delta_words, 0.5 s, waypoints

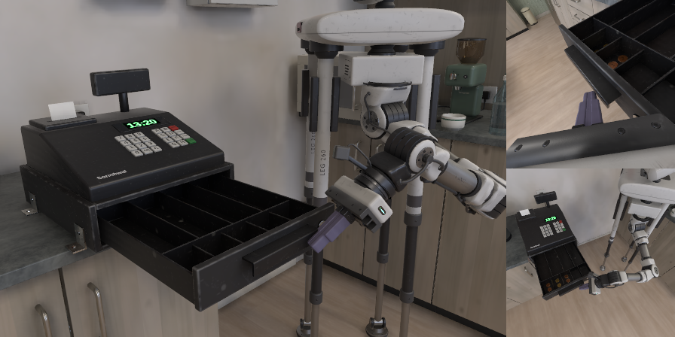R 100 339 642, -73 64 -26, -34 0 94, 0. Camera 1298, -1 30 95, 100 2 0

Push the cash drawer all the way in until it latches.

R left 82 up 1 away 82 cw 6
